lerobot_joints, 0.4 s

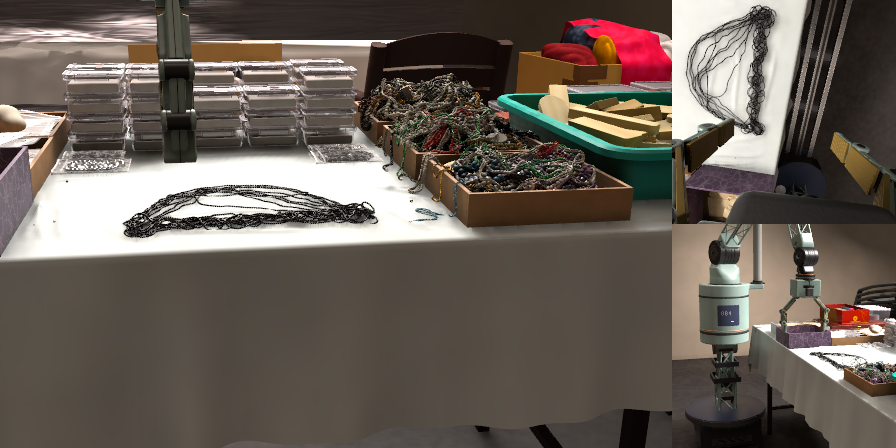R joints -19 47 110 -1 23 18, 719 236 847, 0 -1 -100, 3 -100 1, 176. Torso joints 167. Camera 731 -712 1052, 17 94 -31, 98 -17 1
{"j1.pos": -19.0, "j2.pos": 47.4, "j3.pos": 110.1, "j4.pos": -0.8, "j5.pos": 22.8, "j6.pos": 17.8, "grip.pos": 100, "t1.pos": 167.1}

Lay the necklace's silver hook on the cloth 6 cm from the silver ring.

{"j1.pos": -19.5, "j2.pos": 47.5, "j3.pos": 110.3, "j4.pos": 0.1, "j5.pos": 22.4, "j6.pos": 21.0, "grip.pos": 88, "t1.pos": 167.1}
